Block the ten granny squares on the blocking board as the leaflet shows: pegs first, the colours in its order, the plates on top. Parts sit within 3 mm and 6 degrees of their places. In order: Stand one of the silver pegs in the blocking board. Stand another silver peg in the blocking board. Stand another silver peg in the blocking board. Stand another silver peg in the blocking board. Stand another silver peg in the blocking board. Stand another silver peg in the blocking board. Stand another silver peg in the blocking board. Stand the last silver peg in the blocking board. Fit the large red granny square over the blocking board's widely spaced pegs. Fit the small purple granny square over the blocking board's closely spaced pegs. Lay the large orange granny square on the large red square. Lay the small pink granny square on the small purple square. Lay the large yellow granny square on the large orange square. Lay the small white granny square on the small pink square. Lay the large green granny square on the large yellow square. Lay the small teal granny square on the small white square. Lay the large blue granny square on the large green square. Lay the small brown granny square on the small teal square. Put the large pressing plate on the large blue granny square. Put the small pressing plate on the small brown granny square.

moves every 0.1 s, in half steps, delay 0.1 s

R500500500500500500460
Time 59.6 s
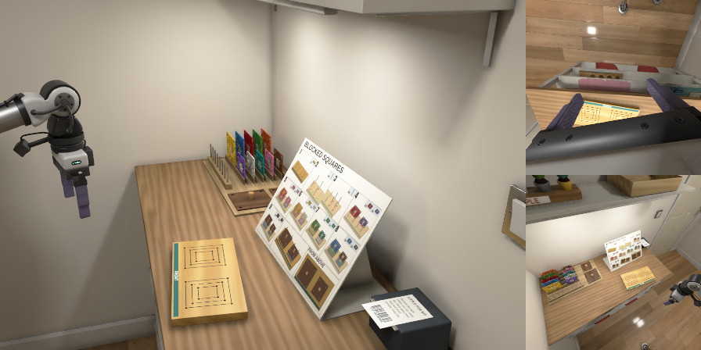C522 R402615495500600501444499583110e325579452

R517500506504496491460
R545498518510490478460
R572490530517484465460e516536491
R590480541520480454460e518542492
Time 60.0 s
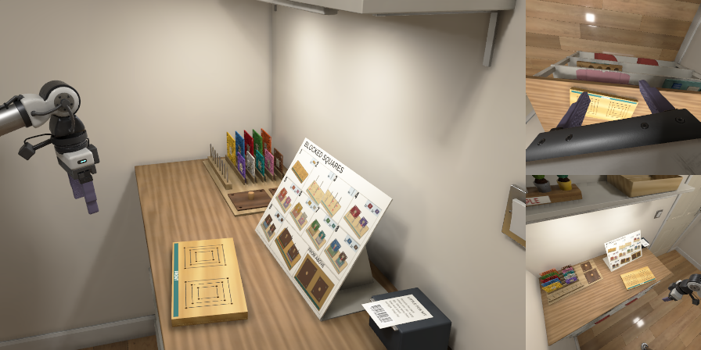C522 R408615498510599506440501580079e326582451

R600468546523480448460e523552492
R603454551525480444461e528562493
R601440555526480441500e534558499
R597428557528480440500e536560502
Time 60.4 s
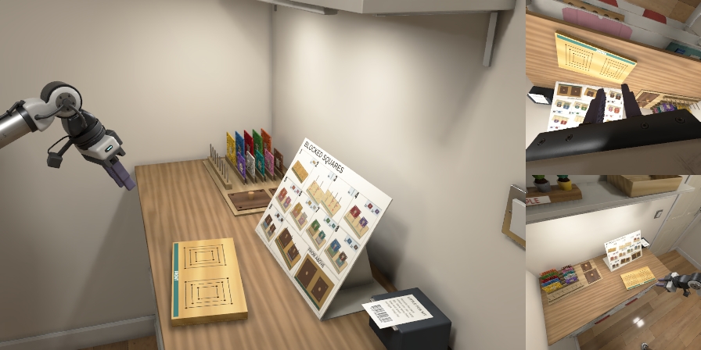C522 R429607508544586527431513571021e332592449

R592418556529484442500e541560507
R585410553530486444500e546558513
R578404552533488444500e546560515
R572402549536490447500e548556519
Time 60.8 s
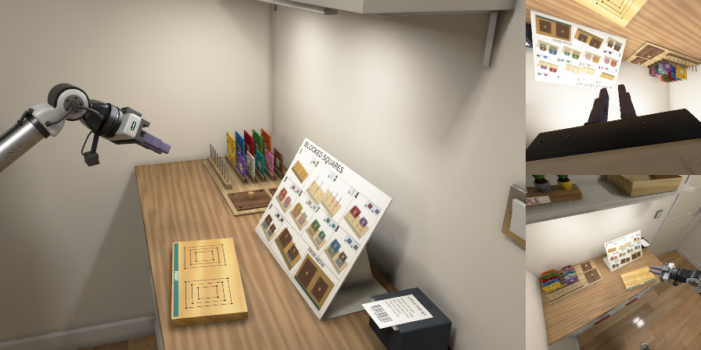C522 R448589520569553549431527567018e341604451

R567400545540492449500e553558527
R564402539541494451500e560564537
R564408535545496454500e562562543
R564416530551498457500e565562553
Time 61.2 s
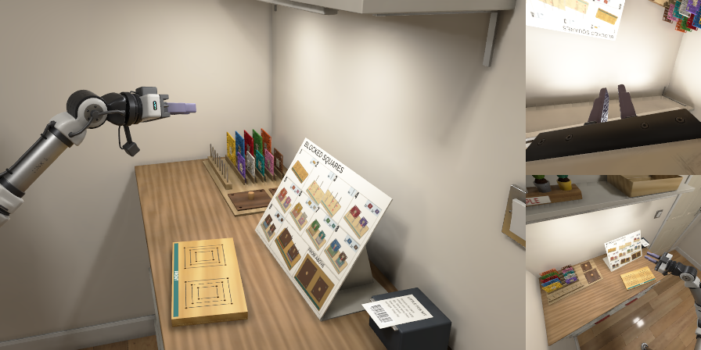C522 R463568529578510562438530572018e353616457

R566428531559498462500e566566563
R573446534564500468500e571570579
R580474544570502478500
R586504557575500487500
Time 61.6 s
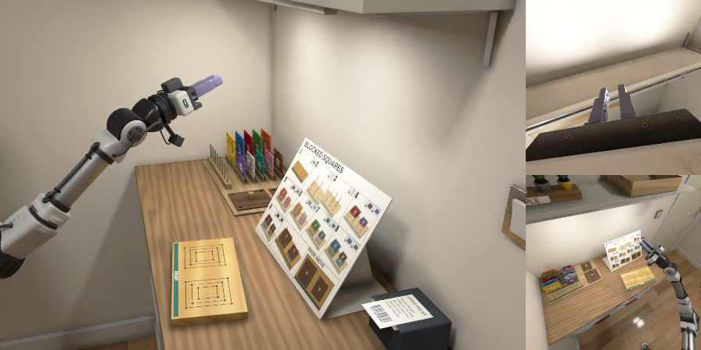C522 R478554536574464556443511582018e367629470

R577526566572498493500
R563546570561496502500
R552558571552496507500
R543560575549496509500
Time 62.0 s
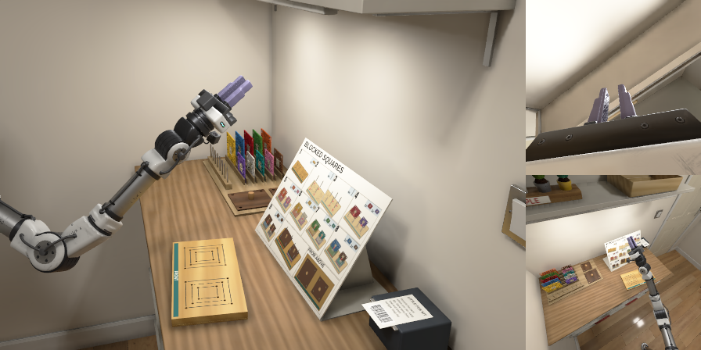C522 R493560550573440534441473576018e381648502

R536566583548496512500
R527568588547494514500
R518566589547494514500
R510560589548494516500
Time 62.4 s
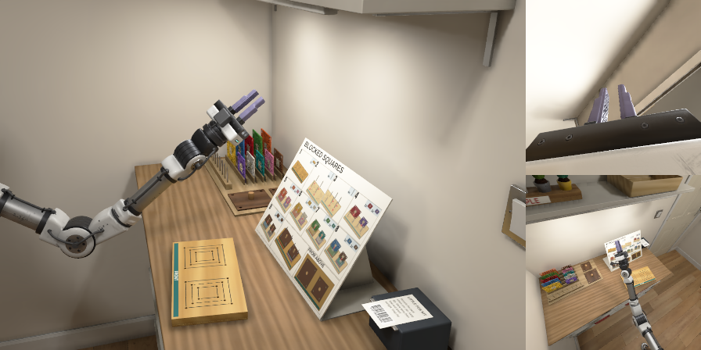C522 R500573567577438516442444559018e382660539

R498558593549494518500
R489558594554494518500
R477556596564494519500
R465554596572494521500e422460637
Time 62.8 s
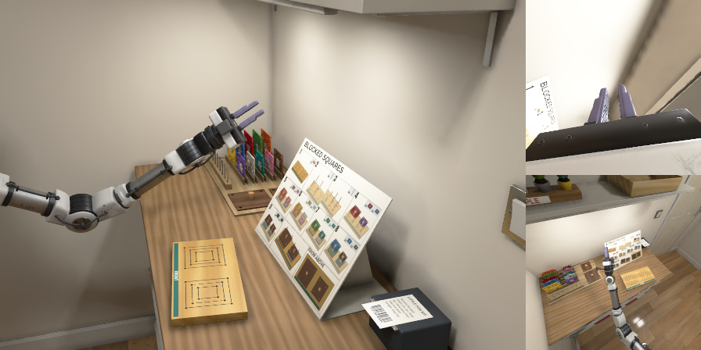C522 R499586586584445498448420530018e372659573

R452552585580496523500e413452626
R443550565587500526500e415442613
R435548544589504527500
R432550523590510529500
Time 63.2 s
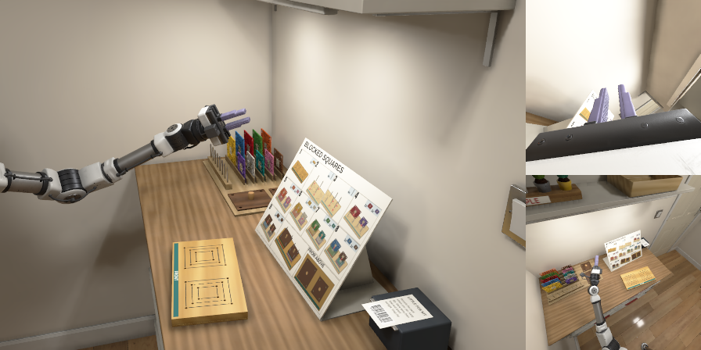C522 R488597602591469474463410477018e354650599

R431558505589514530500
R429564492584518530500
R427570484578522531500
R425576481574524533500
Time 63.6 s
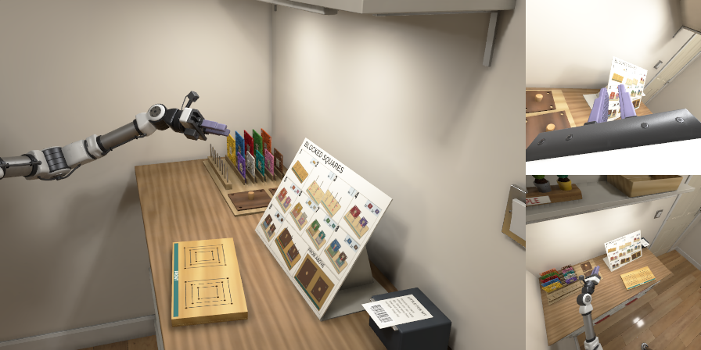C522 R473610603590512457475434429018e339637614

R419580479571526535500
R415582480565530537500
R408582484561532539500
R401580488560532540500
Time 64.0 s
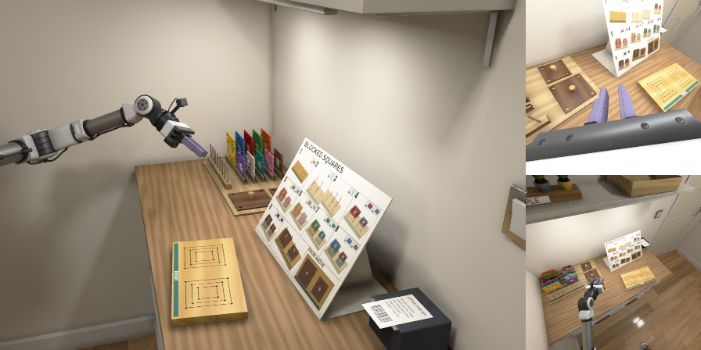C522 R455627599572555458471468410018e328625620

R394576492554532543500
R388574497551532545500
R382568503548532544500
R378560505545532546500
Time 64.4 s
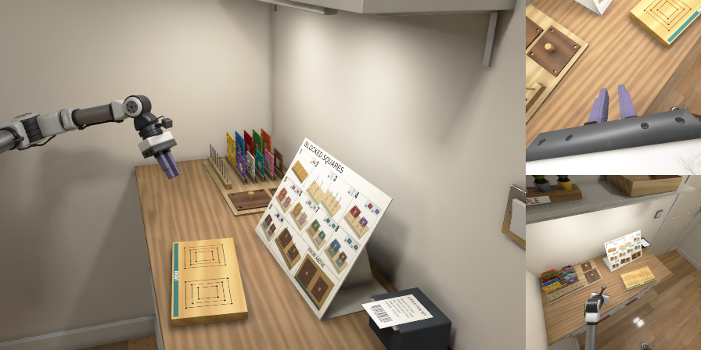C522 R432644598542587473456494410018e321612623

R388544506538528543500
R405530508530524536500
R443516505516514523500
R478506501506506510500
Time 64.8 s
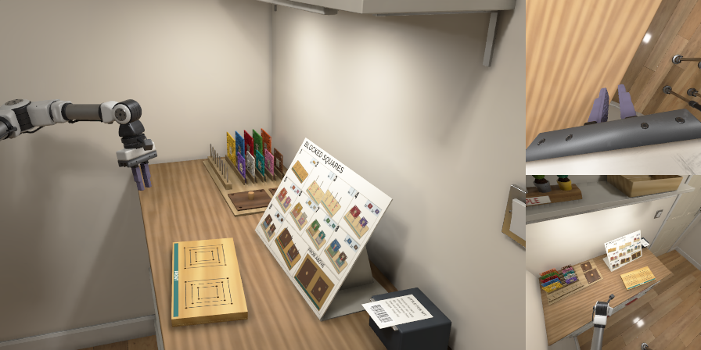C522 R410652600513599492441501419018e315602623

R497500499
hold
hold
hold
R470508504509506511500
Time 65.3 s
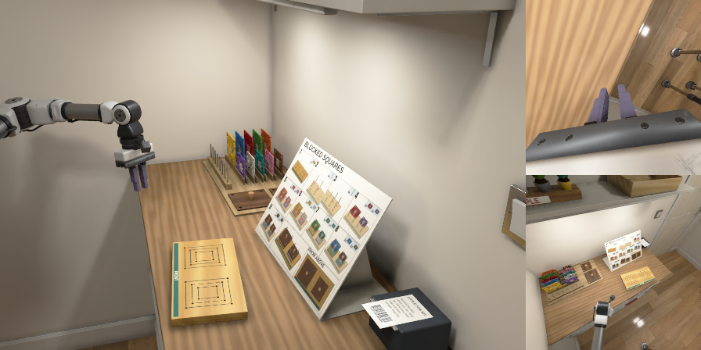C522 R409653600510599493440500420018e315600623

R441514506516512521500
R455510505512510516500
hold
hold
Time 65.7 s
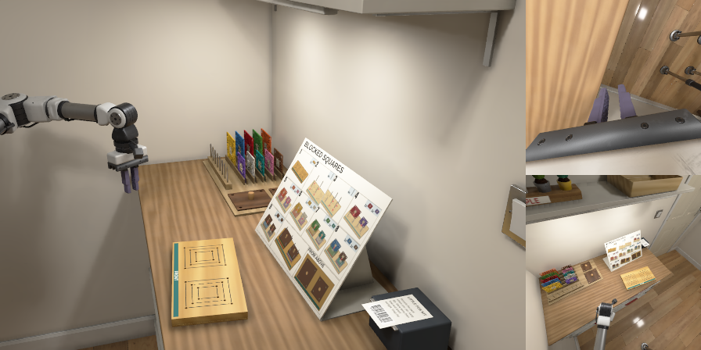C522 R401654601501600500435500424018e313597623

hold
R500498500
R500490500e498494501
R500476500e498480501
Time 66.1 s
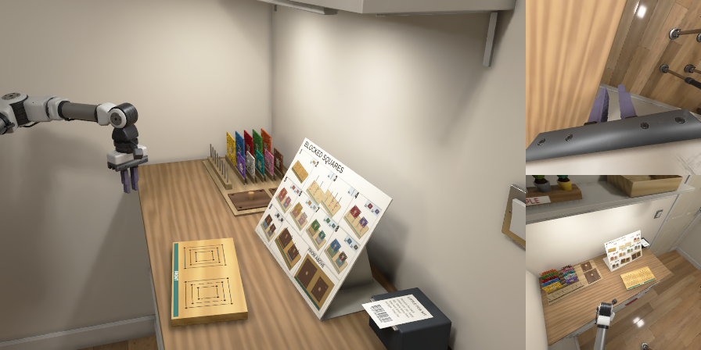C522 R401654601500600500435500424018e314597623

R499462498e500464500
R500450500e500454500
R500446500e500450500
R500450500e500452500
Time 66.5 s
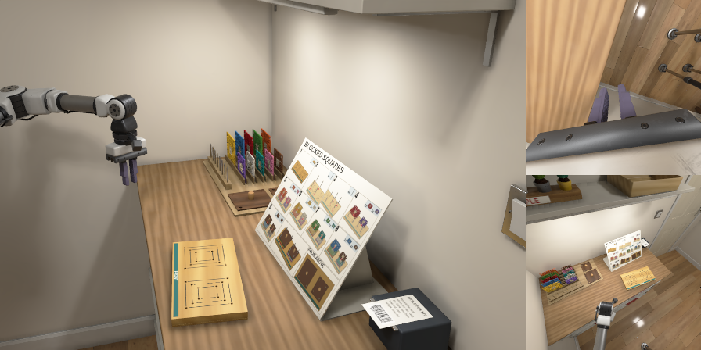C522 R400647601500600500435500424018e314590623

R500456500e500456500
R500460500e500458500
R500466500e500462500
R500480500e498472501
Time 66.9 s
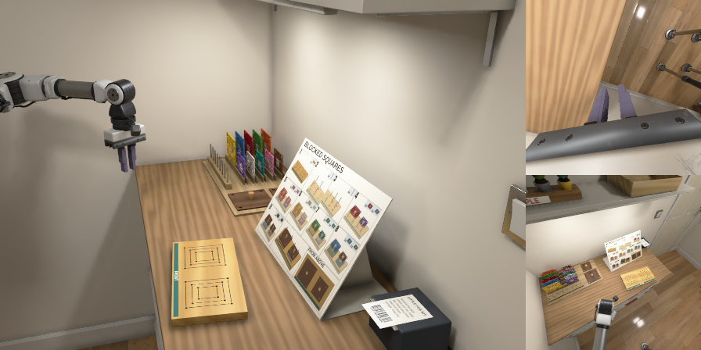C522 R401636601500600500435500424018e314580623

Re498488501
hold
hold
hold
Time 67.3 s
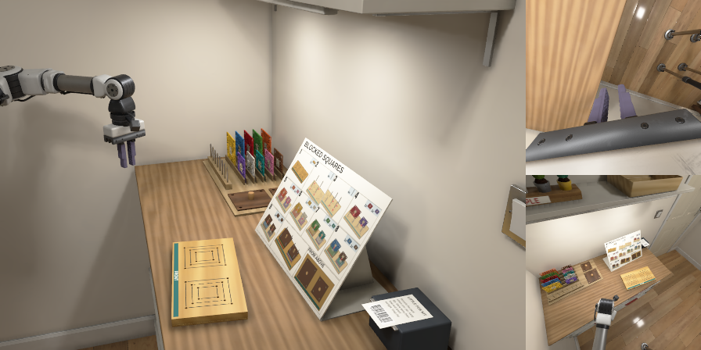C522 R400634601500600500435500424018e314576623

hold
B503500500
B511500499
B522501499
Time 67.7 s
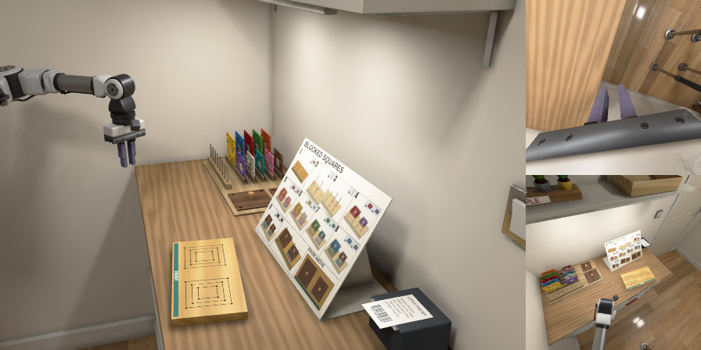C522 R401634601500600500435500424018e314576623

B534501498
B544501498
B552501498
B558501497
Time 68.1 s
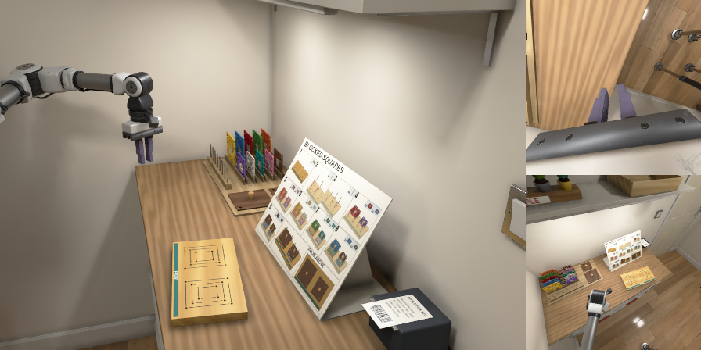C522 R414634609500600500435500424018e325576631

B562501496
B565502496
B567502497
B566502497
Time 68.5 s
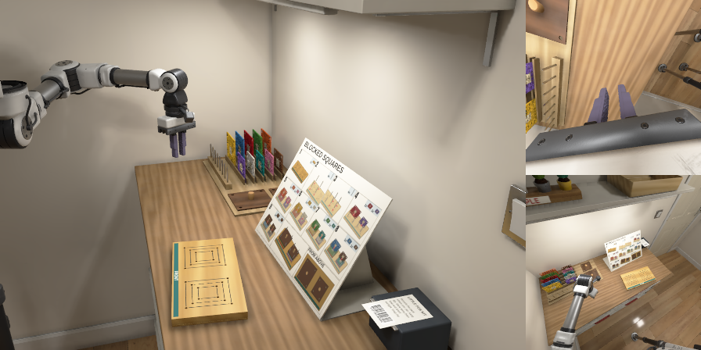C522 R438634624500600500434500425018e348576645

B562501497
B557501497
R499498498 B551501498
B543501498
